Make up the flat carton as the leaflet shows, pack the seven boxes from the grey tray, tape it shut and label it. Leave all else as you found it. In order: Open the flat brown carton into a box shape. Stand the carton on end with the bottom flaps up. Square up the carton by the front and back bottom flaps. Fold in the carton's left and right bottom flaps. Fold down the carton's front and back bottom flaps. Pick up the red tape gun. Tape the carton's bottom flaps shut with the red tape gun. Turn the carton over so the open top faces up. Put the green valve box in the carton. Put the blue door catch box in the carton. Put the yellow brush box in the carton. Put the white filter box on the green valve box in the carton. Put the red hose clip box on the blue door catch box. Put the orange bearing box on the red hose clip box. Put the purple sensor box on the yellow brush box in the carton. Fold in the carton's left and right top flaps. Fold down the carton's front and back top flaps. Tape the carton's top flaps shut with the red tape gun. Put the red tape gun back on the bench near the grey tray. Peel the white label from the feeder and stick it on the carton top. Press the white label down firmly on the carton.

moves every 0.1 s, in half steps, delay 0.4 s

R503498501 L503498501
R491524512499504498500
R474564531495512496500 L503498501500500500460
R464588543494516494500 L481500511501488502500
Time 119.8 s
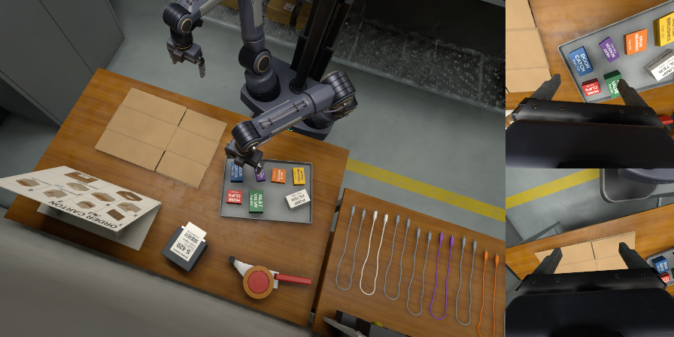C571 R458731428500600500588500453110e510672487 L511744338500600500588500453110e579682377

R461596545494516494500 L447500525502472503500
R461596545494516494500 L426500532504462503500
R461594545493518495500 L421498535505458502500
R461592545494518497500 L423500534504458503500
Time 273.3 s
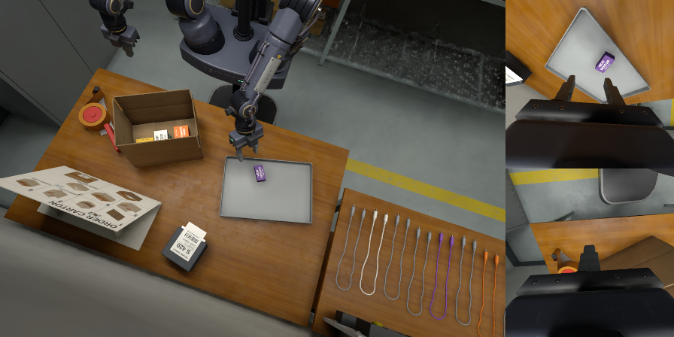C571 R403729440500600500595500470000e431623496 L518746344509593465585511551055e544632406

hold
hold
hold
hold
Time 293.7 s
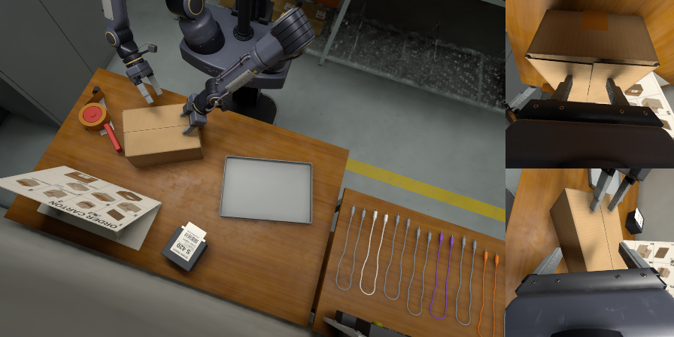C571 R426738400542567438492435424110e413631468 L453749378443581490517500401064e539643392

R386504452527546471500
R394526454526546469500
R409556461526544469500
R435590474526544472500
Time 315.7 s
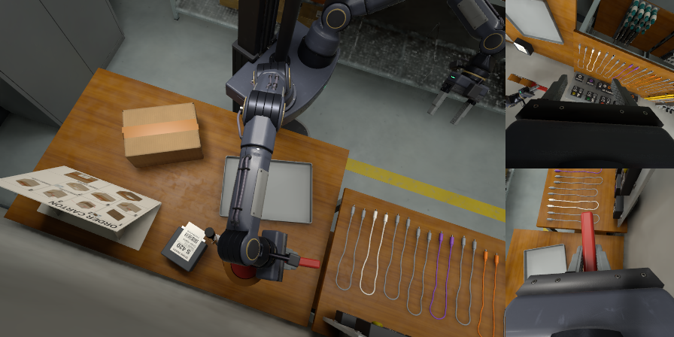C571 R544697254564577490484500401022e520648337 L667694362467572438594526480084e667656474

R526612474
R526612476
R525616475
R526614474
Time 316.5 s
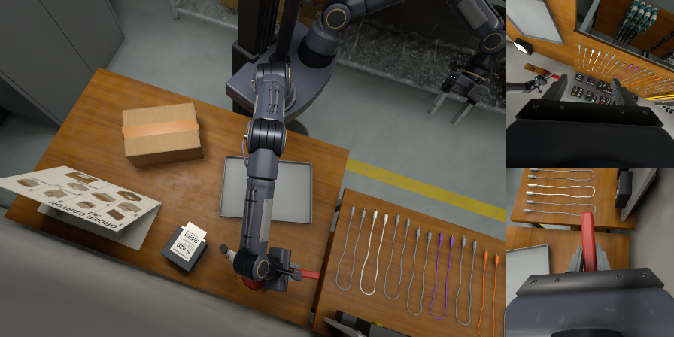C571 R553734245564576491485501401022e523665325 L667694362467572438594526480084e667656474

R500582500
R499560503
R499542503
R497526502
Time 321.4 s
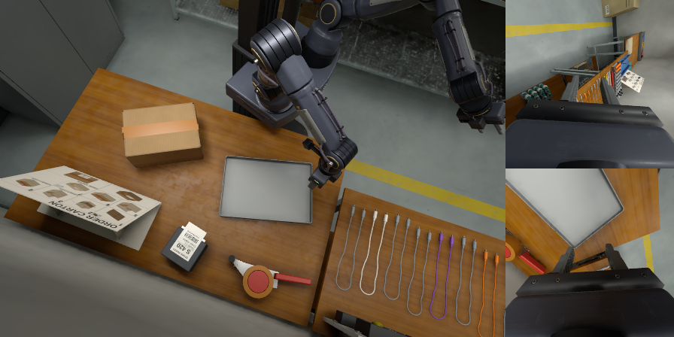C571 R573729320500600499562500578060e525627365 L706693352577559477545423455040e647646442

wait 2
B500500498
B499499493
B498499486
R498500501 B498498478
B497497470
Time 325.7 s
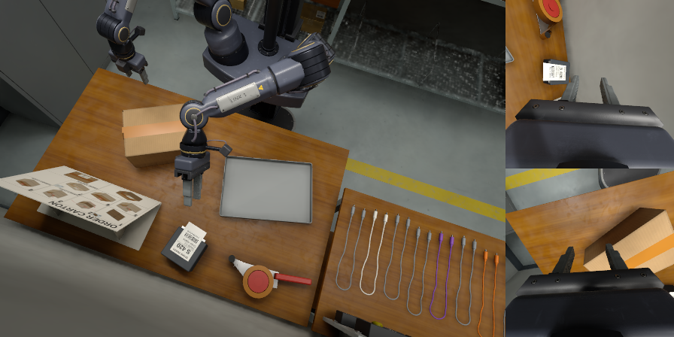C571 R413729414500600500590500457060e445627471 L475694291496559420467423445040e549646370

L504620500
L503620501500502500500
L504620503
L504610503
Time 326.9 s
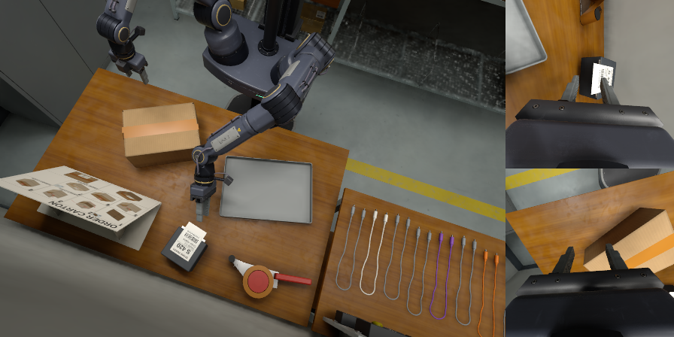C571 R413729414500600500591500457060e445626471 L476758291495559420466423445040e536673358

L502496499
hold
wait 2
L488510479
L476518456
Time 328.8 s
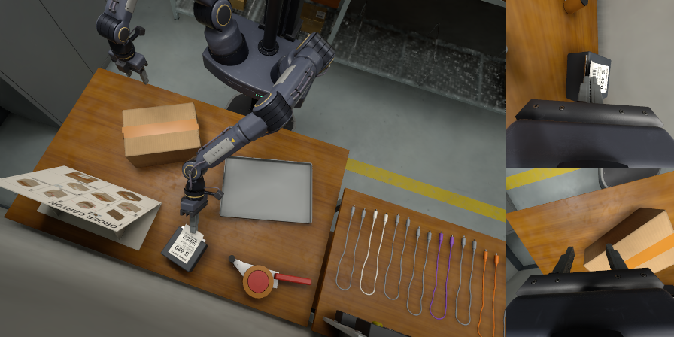C571 R413729414500600500590500457060e445626471 L469759279496560420466424445000e530683358

L503472501
L498448497
L497434495
L497416495e515468503
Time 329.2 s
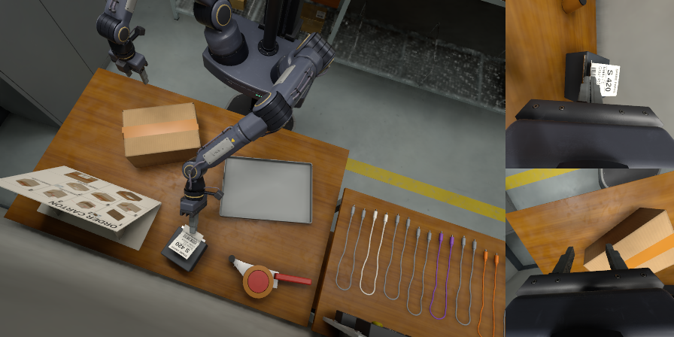C571 R413729414500600500590500457060e445626471 L468759279495559419467423445000e531683358

L499410494
L503440496
hold
hold
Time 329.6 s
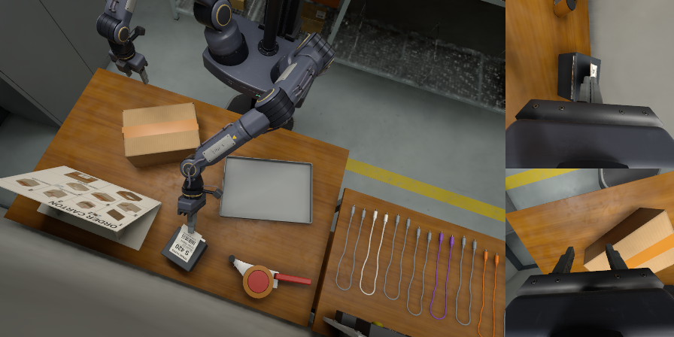C571 R413729414500600500591500457060e445626471 L468747278496560420466424445000e533676358

hold
L503498501
L499496510498502501500
L483484551498514501500
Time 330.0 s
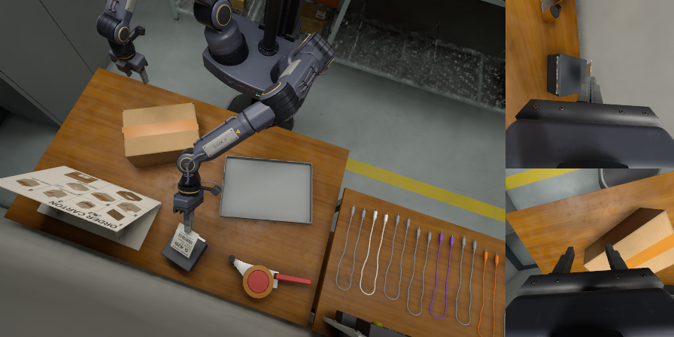C571 R413729414500600500591500457060e445626471 L468737277496560420466424445000e534673359

R503500496499498498500 L466472595500528500500
R501502469496490493500 L460466617501534502500
R500508438495482487460 L459468619501534502500e523446524
R501512424493476483460 L458470618502534499500e520456523
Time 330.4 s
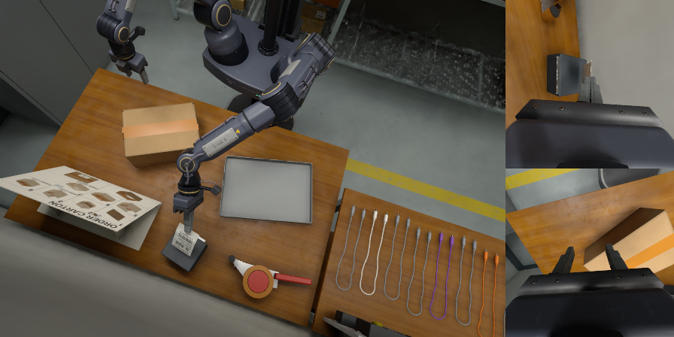C571 R413729414500600500591500457060e445626471 L467737278495560420466423445000e534672359

R500510422490474483460 L456470619502534499500e514458524
R500508422486476483500 L457466620500534500500e512460525
R500510422486476483500 L458466622500536500500
R499510420484474484500 L459468624500536500500
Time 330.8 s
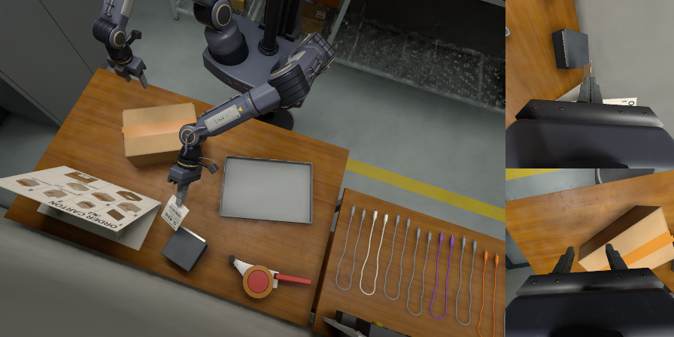C571 R413730407505600498593494464060e441629466 L459730300476559423455423455000e539659365

R500508422482476485500 L461470618500532500500
R500508422481474486460 L460472621500530500500
R499508420479474487460 L462478616500526500500
R499508420476474486500 L466504599503526501500
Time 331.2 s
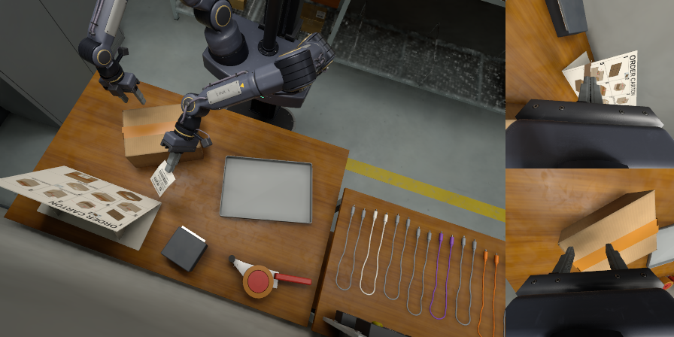C571 R412733389520598492596479484060e432636455 L449724327457560432444423468000e542650371

R502508426477476488500 L475526578503526501500
R501504456486486492500 L489524541500518500500
R502500487 L501506513
L504498503
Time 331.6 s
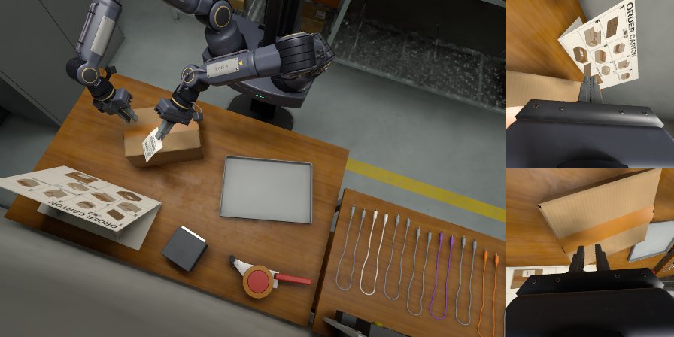C571 R412735372534593484594467507020e424647445 L439718352443559443438423482000e540644377

hold
R503498501
hold
hold
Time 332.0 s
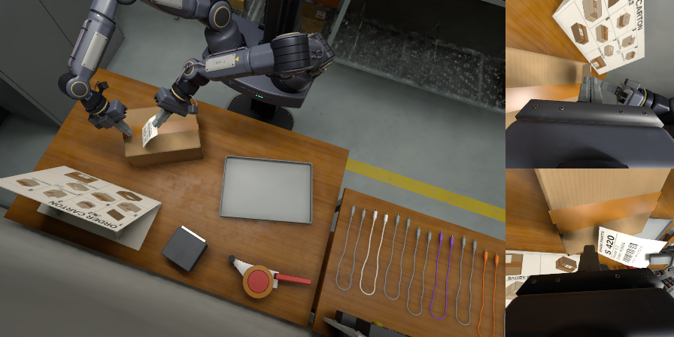C571 R411737361542588479590462521000e419655440 L436722363436560451436423490000e538645377

hold
L509518500e497514486
L514538501
R504498503 L510540501
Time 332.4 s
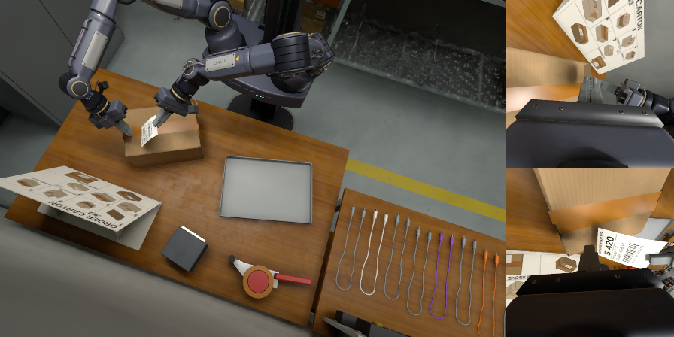C571 R411737361542588479590462521000e419655440 L436722363436560451436423489000e538645377

R505498502 L507534501
R523500496 L515530503
R544502489 L528532505
R561506486 L531534506
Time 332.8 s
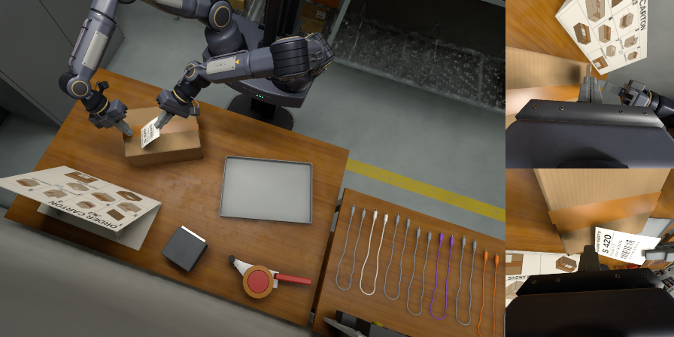C571 R411736361542588479590462521000e419655440 L437726363436560451436423489000e537648375

R570512490 L525536504
R573522500 L518536504
R568530507 L514534504
R553536509 L511530503
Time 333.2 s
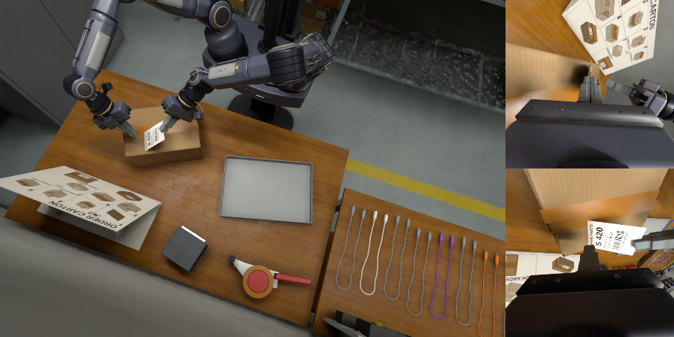C571 R416737360542588479590462521000e420654439 L440734363436560451437423489000e536651373

R533540506 L508522502
R518536504 L505514502
R508528502 L503504501
L503494501
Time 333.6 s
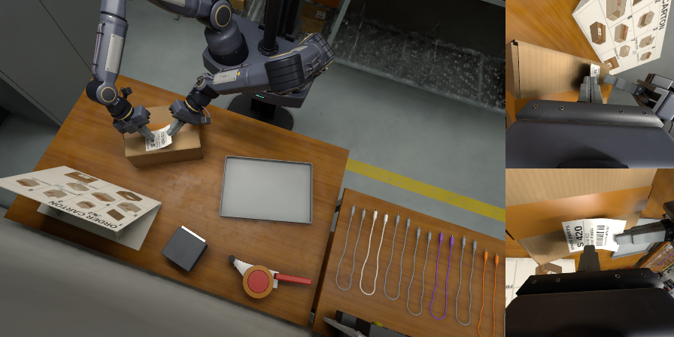C571 R431742360542588479590462521000e423651438 L443742364436560451437423489000e535655370

L503490501500500500516
R503508501
L503490501
hold
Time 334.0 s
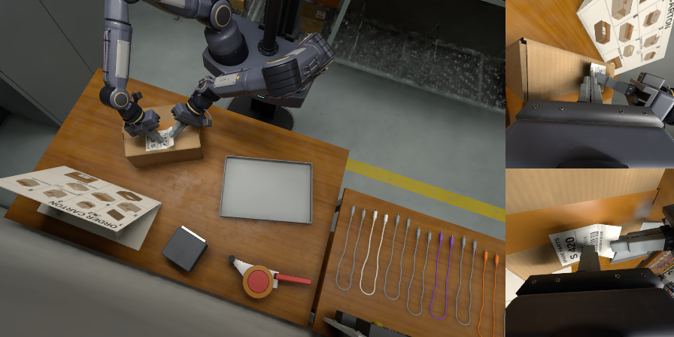C571 R435749360542588478590462521000e422653437 L444745364436560451437423489000e534657369

hold
hold
L504496500
L517486502
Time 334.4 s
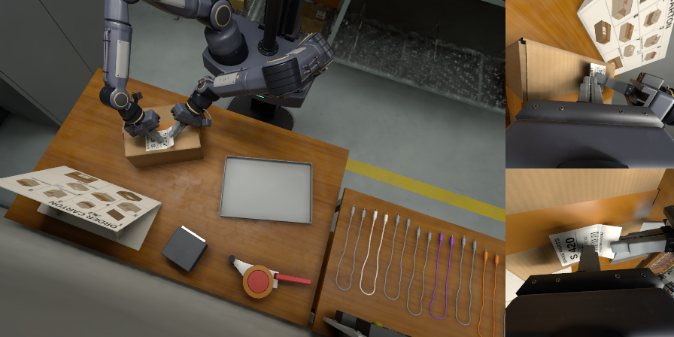C571 R435749360542588478590462521000e422653437 L444745364437560451436424489008e534657369

L533476506
L549464509
R502504503 L562456509500500500514
R503484514 L572450510
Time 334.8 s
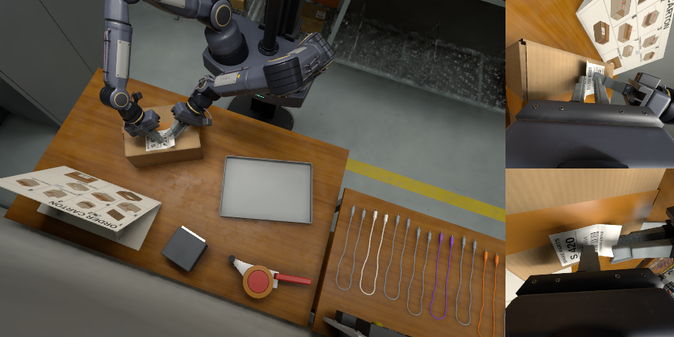C571 R435749360542588478590462521000e422653437 L444744364436560451436424489016e535656369

R503468526 L579446513500500500540
R502488533 L578446516500500500540
R503522530 L570454514500500500540
R503528517 L558466509500500500529
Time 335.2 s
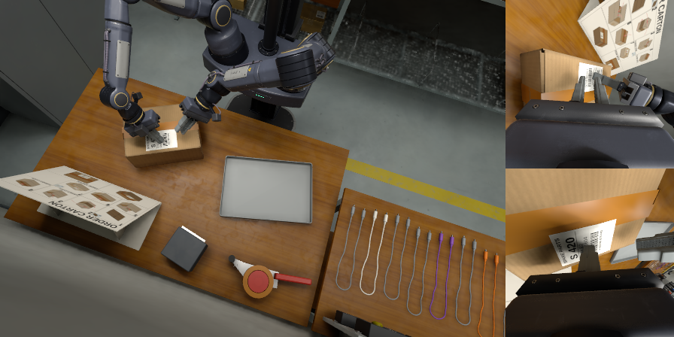C571 R435749360542588478590462521000e422653437 L454737365436560451436423489016e544649370

R501514506 L545474507
L528486505
R502504499500500504500 L510496501
R504484486501504522500
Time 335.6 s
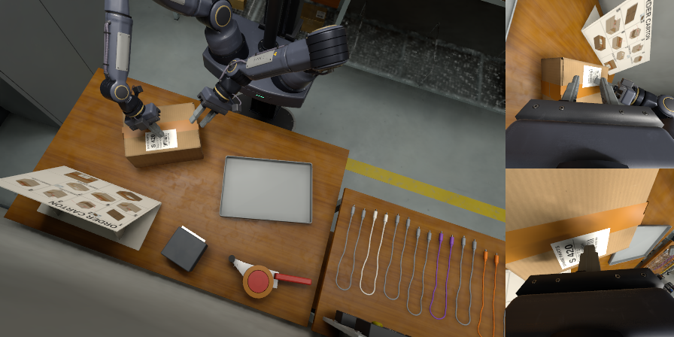C571 R435748366542588479590462521000e423650441 L470726368436559451437423490046e561637377

R507466471498506542500
R506472453496506550500
R501494444495506549500
R501520456496504530500
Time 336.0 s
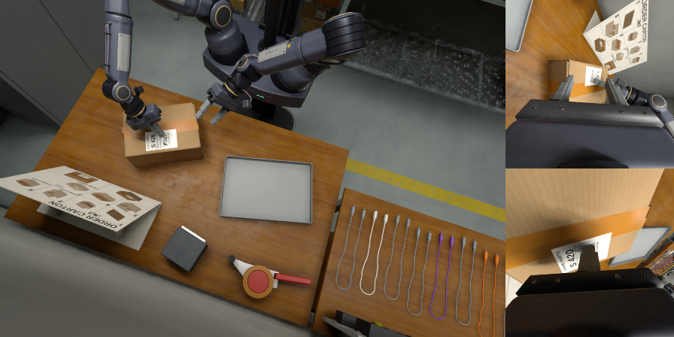C571 R435749367541589478591463521000e422650441 L477723369436560451437423490060e568633381

R501534474
R501528493
R502512499
R501510502
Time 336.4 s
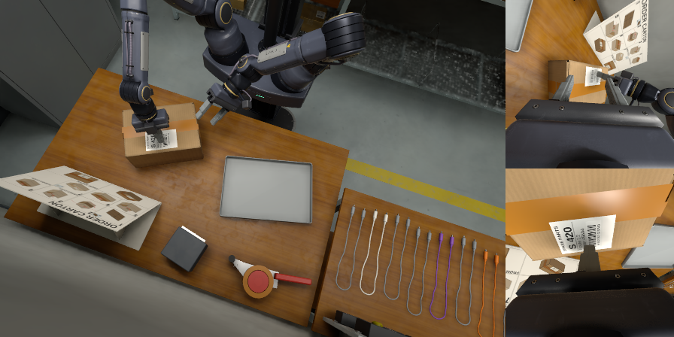C571 R436745358509596475598495517000e437641434 L477723369436560451437423490060e568633381

hold
hold
hold
hold
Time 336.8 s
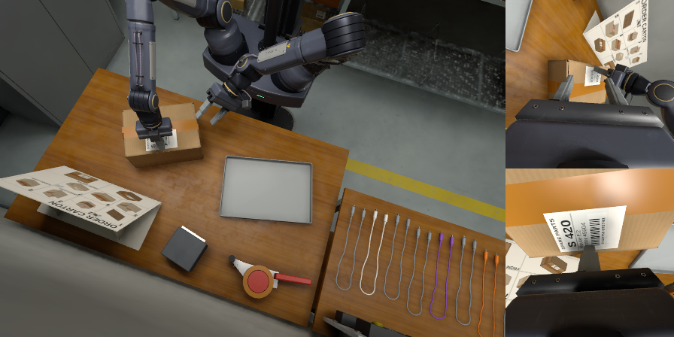C571 R436750354504596474599500516000e439643429 L476723369436559451437423490060e568633381

R501508502500500500540
R501492502500500500540
R503476501500500500540 L501498502
R503474501500500500540
R502484503500500500540
R502492503500500500537
hold
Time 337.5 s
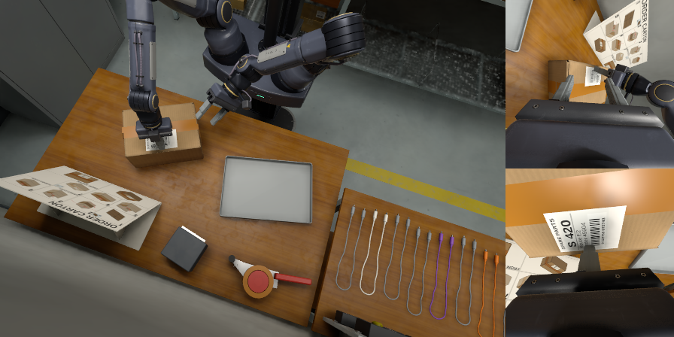C571 R436750354504597475599500516000e439643429 L476723369436560451437423490060e568633381

R501514502
R501532502
R501530502
R501514502
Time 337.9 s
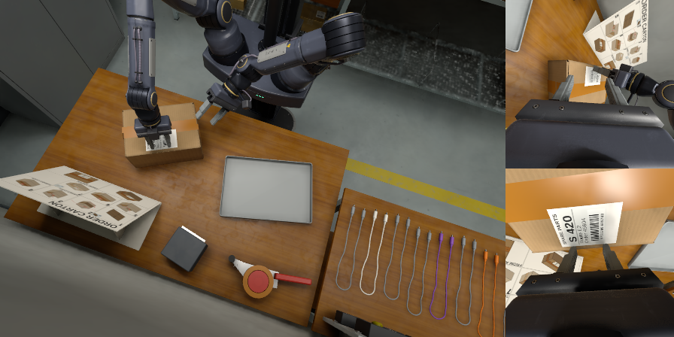C571 R436746354504597475599500516056e440641431 L476723369436560451437423490060e568633381

R501510502
R500508504
R499488514
R498472524
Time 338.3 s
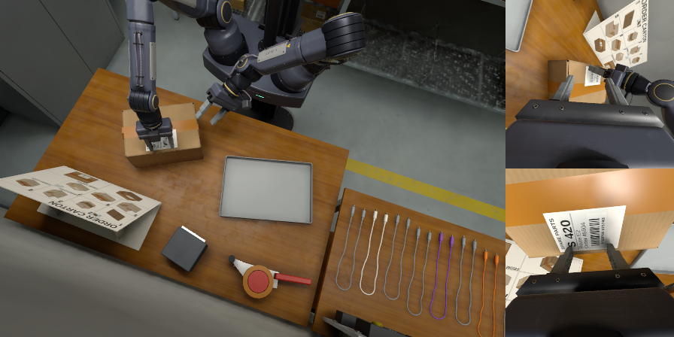C571 R436750354504597475599500516065e439643429 L476723369436560451437423490060e568633381

R496486530
R498520529
R498526517
R499516507
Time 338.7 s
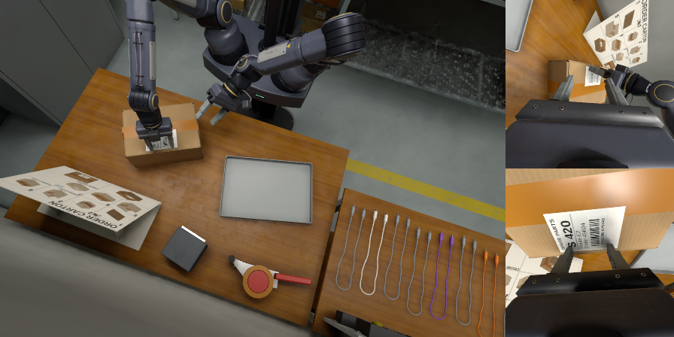C571 R436749355504597475599500516065e439642430 L476723369436560451437423489060e568633381

hold
R499508507
R498488517
R495472528
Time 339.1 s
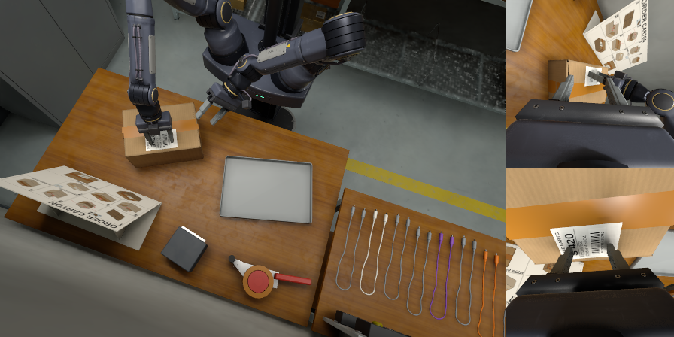C571 R435750360504597474599500516065e438641433 L476723369436560451437423490060e568633381

R496488530
R500520528
R500528516
R499516507
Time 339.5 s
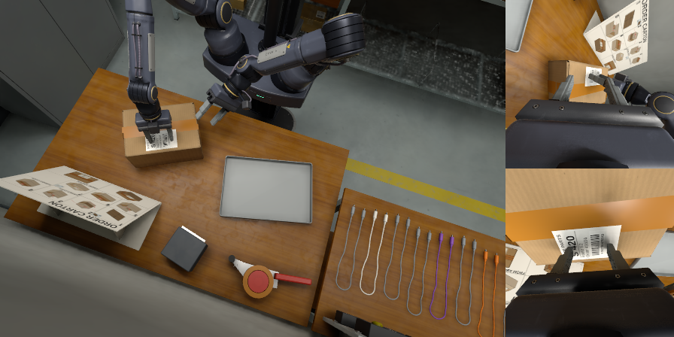C571 R435748362504597474599500516065e438640435 L476723369436560451437423489060e568633381

hold
R498506505
R499480507
R495448512
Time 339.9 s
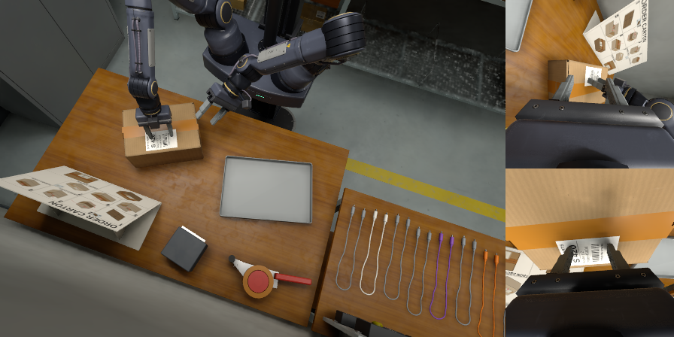C571 R434750366504596474599500516065e438639437 L476723369436560451437423490060e568633381

R483414523
R468400541
R459400553
R461414554
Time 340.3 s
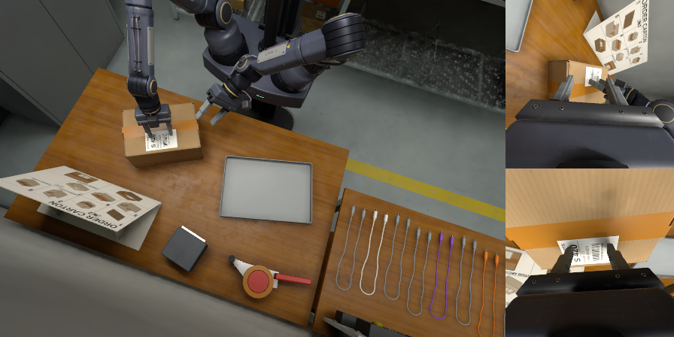C571 R434747367504597475599500516065e438638439 L476723369436560451437423489060e568633381

R477446536
hold
hold
hold
